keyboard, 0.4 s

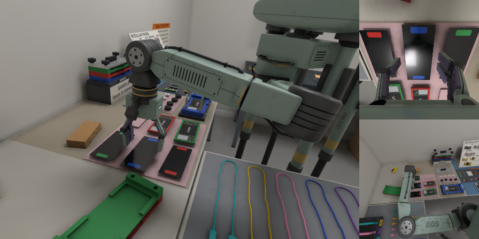R -71 339 489, 0 100 0, -96 0 27, 86. Base. Camera 381, 4 46 89, 100 -9 0

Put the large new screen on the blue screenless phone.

> d1 f12 w1
